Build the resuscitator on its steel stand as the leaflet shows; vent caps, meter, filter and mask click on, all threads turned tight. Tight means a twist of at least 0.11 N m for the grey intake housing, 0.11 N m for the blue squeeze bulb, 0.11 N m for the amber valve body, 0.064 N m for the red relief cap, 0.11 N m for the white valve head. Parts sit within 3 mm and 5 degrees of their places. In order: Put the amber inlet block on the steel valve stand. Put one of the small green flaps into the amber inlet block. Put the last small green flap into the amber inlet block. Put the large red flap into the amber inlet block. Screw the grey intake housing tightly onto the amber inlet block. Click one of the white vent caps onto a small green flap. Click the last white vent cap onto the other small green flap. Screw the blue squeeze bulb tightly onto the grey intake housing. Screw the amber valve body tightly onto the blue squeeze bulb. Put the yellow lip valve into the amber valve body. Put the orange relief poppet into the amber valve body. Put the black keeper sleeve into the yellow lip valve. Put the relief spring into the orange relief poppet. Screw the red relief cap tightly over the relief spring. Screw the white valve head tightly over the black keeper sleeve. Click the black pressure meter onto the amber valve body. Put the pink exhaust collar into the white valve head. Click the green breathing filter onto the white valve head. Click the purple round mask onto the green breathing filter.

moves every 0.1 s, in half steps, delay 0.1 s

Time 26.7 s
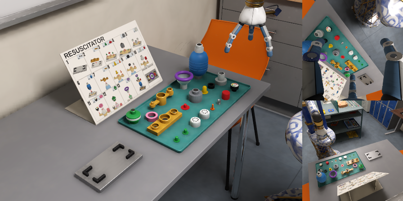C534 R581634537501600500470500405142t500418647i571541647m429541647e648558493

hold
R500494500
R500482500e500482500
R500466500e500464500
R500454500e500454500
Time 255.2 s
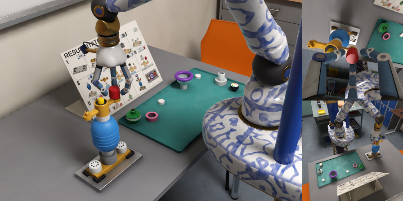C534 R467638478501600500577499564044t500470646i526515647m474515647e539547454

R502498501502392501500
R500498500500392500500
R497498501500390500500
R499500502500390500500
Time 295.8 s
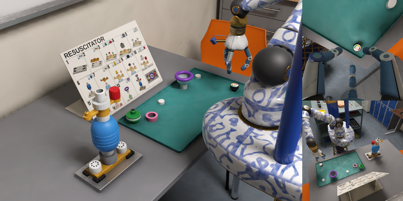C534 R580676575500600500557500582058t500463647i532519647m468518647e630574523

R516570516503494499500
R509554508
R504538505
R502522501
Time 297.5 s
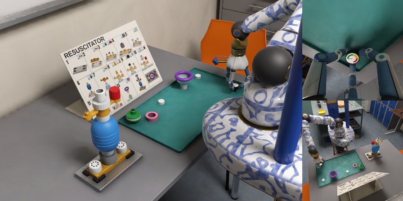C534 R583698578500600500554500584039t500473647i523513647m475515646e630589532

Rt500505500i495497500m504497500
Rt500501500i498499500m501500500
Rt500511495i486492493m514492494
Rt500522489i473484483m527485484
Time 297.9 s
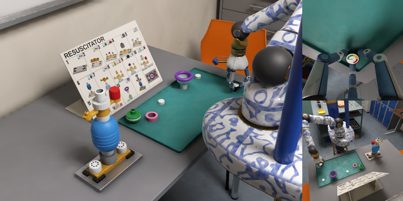C534 R583698578500600500554500584033t500476647i520512648m477513647e630589532

Rt500528484i466480474m534480476
hold
Rm533481477e489488502
Re475472505
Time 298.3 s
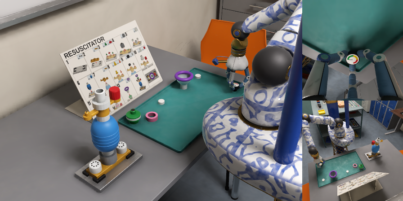C534 R583699578500600500554500584028t500479646i518511646m479512646e630589532

R500496500e476472503
R500490500e491484499
R501480498e506492492
R499462497
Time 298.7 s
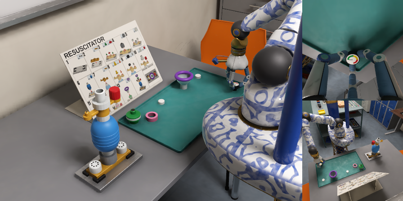C534 R583697578500600500554500584028t500479646i518511646m479512646e627584533

R495444497
R488426489
R479414481
R468410469
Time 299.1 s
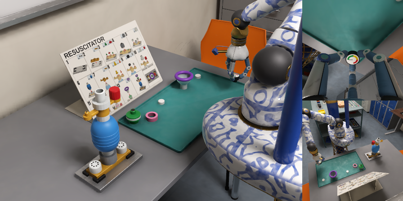C534 R582684577501600501554499584028t500479646i518511646m479512646e627578528

R458406462
R451412455497498501500e470434458
R445416449
R440422446m534482477
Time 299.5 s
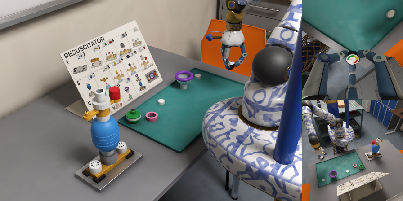C534 R572665568501600500554499584028t500479646i518511646m479512646e623564519

R437428443
R435432439
R431434437e471464464
R431438437e473470468
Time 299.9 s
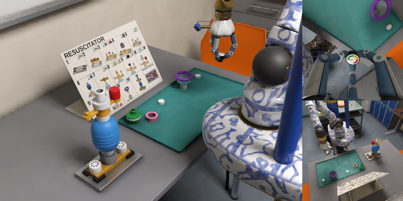C534 R559650556501600501553499585028t500479646i518511646m479512646e615552510

R430442436e470472470
R428446435e469474474
R426448434e470476477
R426450434e466478479
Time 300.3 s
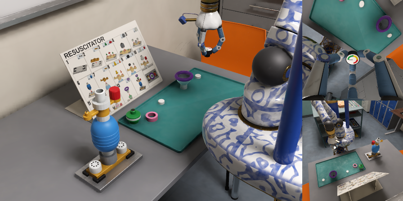C534 R544638542501600501553499585028t500479646i518511646m479512646e608546503

R423452432e465480481
R422454429e461482483
R422456429e456484483
R422458429e453484481
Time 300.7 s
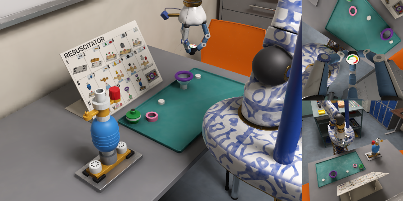C534 R528628528501600500553499584028t500479646i518511646m479512646e600541498

R420462429e446484476
R421464428e442482468
R421466428e437482458
R419468427e431484442
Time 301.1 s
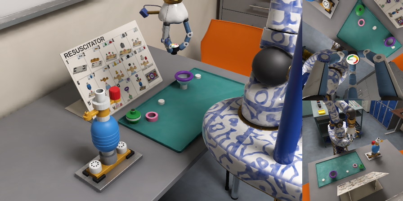C534 R511620513501600500554499584028t500479646i518511646m479512646e588537493

R419472427499498502500e420486408
R419472427e410494368
R419476427
R417482426t500525486i467481475m534482476
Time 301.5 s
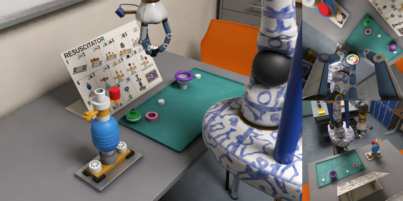C534 R494614497501600500553499585028t500479646i518511646m479512646e571535473

R417486426
R419490427
R419494427
R417498426
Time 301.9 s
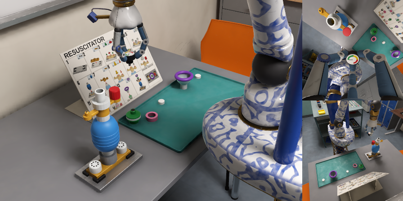C534 R477612481501600500553499585028t500479646i518511646m479512646e554540454

R417506426
R419516427
R424528430e438550466
R433542438e445550471
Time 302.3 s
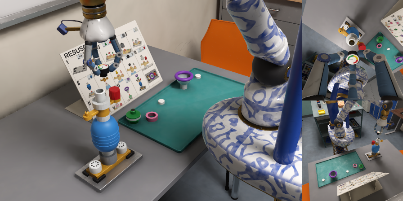C534 R459614466501600500553499585028t500479646i518511646m479512646e539549445

R444554451e455544477
R462558467e470532484
R478556483e482522488
R490544493e492512490
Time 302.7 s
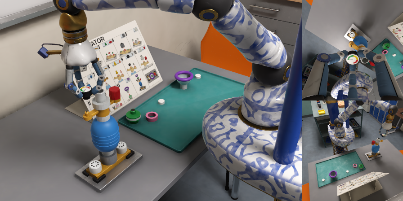C534 R449626456501600500553499585028t500479646i518511646m479512646e528559440

R497532498e497506493
R500520500e501502496
R502512501
hold
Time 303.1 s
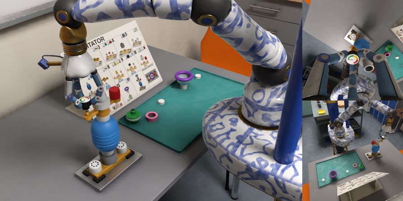C534 R448633456501600500553500585028t500479646i518511646m479512646e527561438

hold
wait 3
R499502502500496500500
R499506502500492500500
R500512500
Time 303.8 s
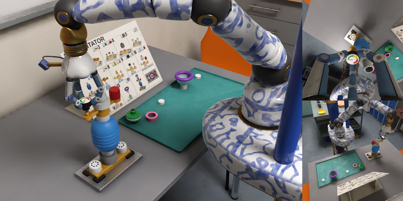C534 R448633456501600500552500585028t500479646i518511646m479512646e527561438

R502516501
R502518501500498500500
R500516500
R500512500
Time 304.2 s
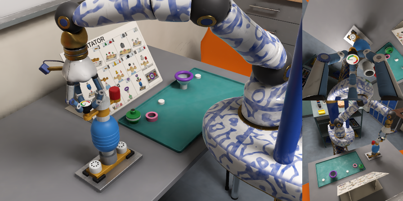C534 R448636456501600500549500587028t500479646i518511646m479512646e527562438

R500508500t500525487i466482475
R500504500
hold
hold
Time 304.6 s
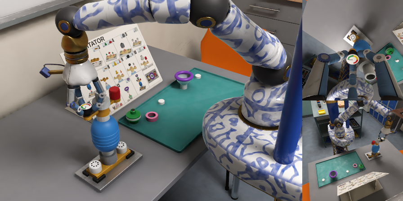C534 R448638456501600500549500587028t500479646i518511646m479512646e526562438

R500504500
R500510500
R500516500
R502522501
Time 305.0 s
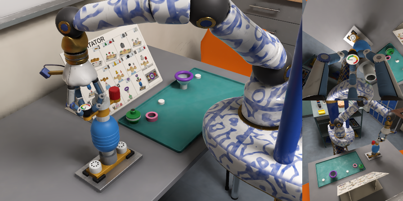C534 R448639456500600500549500587028t500479646i518511646m479512645e526562438

R502526501
R500528500t500526485i468481476m532482478
hold
hold
hold
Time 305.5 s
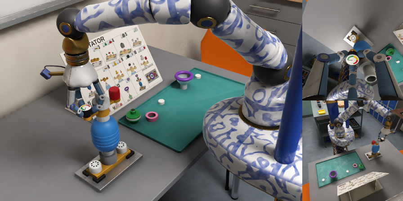C534 R448640456500600500549500587028t500478645i518510645m479512644e526563438

hold
R502516501
R502506501
R499498502
R500492500
R502490501
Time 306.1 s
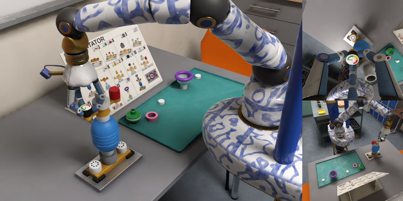C534 R448639456500600500549500587028t500478645i518510645m479512645e526562438

R500490500
R500492500
hold
hold
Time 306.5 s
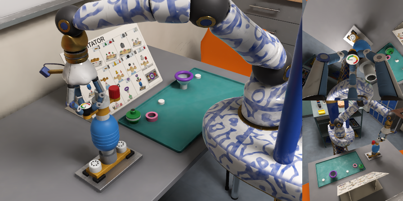C534 R448638456501600500549500587028t500479645i518510645m479512645e526562438

hold
R500502500
R500506500
R500508500
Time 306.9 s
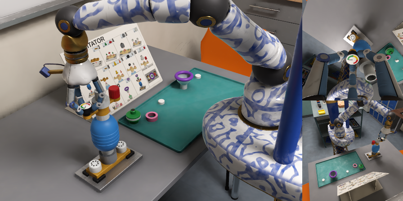C534 R448639456501600500549500587028t500479645i518510645m479512645e526562438

R500508500
R502506501
hold
hold
Rt500514494i482490490m518490491
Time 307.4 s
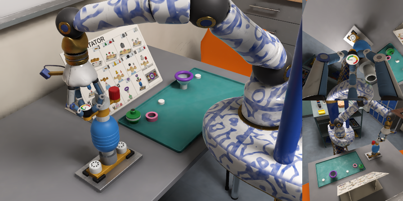C534 R448639456500600500549500587029t500478645i519511645m479512645e526562438

Rt500501500i499500500m501500500
Rt500499500i501500500m499500500
Rt500499500i501501500m499501500
Rt500499500i501501500m499501500
Rt500498500i502501500m499501500
Rt500490500i510506500m492505500
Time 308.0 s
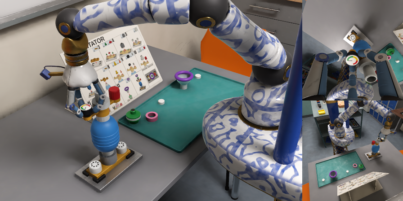C534 R448640456501600500549500587034t500475646i521512646m476513645e526562438

Rt500482500i514508501m487508501
Rt500483501i514509501m487508501
Rt500490501m492505501
Ri505503500
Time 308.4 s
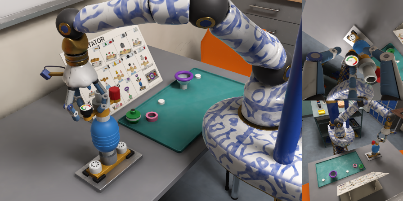C534 R448640456501600500549500587066t500458646i534520647m464521646e526562438

hold
R500496500
R500488500
R502476501
